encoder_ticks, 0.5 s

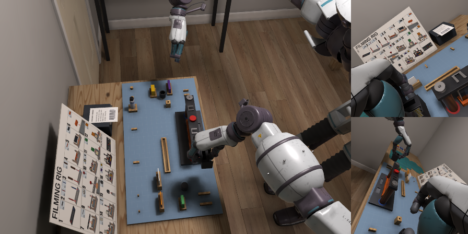R joints 123 74 -95 107 128 -53 -53, 665 -295 185, 6 20 -98, 29 93 21, 19, tips 24 31 133, 26 86 136, 9 54 93. L joints 114 61 -84 133 51 -80 73, 637 181 165, 5 1 -100, -100 2 -5, 21, tips 22 -36 153, 34 -77 155, 9 -78 154. Torso joints 405. Base. Camera 828 760 1167, -9 -60 -79, -99 13 1
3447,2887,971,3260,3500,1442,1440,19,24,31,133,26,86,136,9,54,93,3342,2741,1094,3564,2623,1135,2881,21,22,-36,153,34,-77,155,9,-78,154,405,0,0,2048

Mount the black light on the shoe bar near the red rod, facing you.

3446,2887,970,3261,3500,1444,1440,20,24,30,133,26,86,136,9,54,92,3391,2571,1102,3549,2656,1022,2980,6,23,-51,148,33,-68,152,8,-70,151,406,0,0,2048
